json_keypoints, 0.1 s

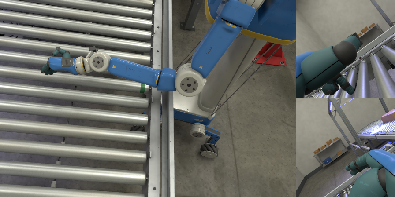R 494 21 440, 44 86 -24, 89 -45 2, 96, tips 15 -12 123, 21 106 124, 4 106 125. L 657 407 74, 56 10 -83, -77 -32 -56, 0, tips 63 -57 51, 17 -50 125, 6 -43 75. Camera 295 949 942, -3 -53 -85, -97 -20 16
{"right": {"points": [440.6, -82.8, 468.5, 441.8, 47.1, 438.6, 545.3, -5.1, 440.8], "thumb": [15.0, -12.0, 123.1], "index": [21.2, 105.6, 124.3], "middle": [4.0, 106.3, 125.3]}, "left": {"points": [590.4, 394.6, 172.9, 649.4, 403.4, 68.3, 664.8, 409.8, 79.4], "thumb": [63.1, -57.0, 51.1], "index": [16.8, -50.3, 125.2], "middle": [6.0, -43.3, 74.6]}}

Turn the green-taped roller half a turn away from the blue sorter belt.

{"right": {"points": [440.8, -82.7, 468.1, 442.0, 47.2, 438.3, 545.6, -5.1, 440.5]}, "left": {"points": [573.7, 391.2, 216.3, 632.6, 399.8, 111.7, 648.0, 406.2, 122.8], "thumb": [63.2, -56.6, 51.6], "index": [17.0, -50.3, 124.8], "middle": [6.0, -43.3, 74.5]}}
